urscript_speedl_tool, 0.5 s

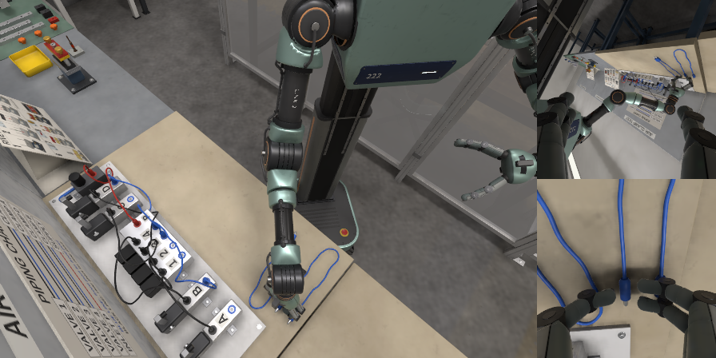R 62 941 124, 1 100 -10, 76 -7 -65, 24, tips 0 -21 130, 12 20 130, -12 20 131. L 541 649 421, -93 35 12, 2 36 -93, 126, tips 0 75 145, 12 -74 147, -12 -74 147. Base. Camera 1780, 2 86 51, 100 -2 0

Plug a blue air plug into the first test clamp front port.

speedl(in_tool([0.004, -0.005, 0.036, 0.00, 0.00, 0.00]), a=5) # right
rq_move(207) # right
set_thumb([0.000, 0.000, 0.000]) # right
set_index([0.000, 0.000, 0.000]) # right
set_middle([0.000, 0.000, 0.000]) # right
speedl(in_tool([0.000, -0.001, 0.000, 0.00, 0.00, 0.00]), a=5) # left
rq_move(0) # left
set_thumb([0.000, 0.000, 0.000]) # left
set_index([0.000, 0.000, 0.000]) # left
set_middle([0.000, 0.000, 0.000]) # left
set_base([0.000, 0.000, 0.000])
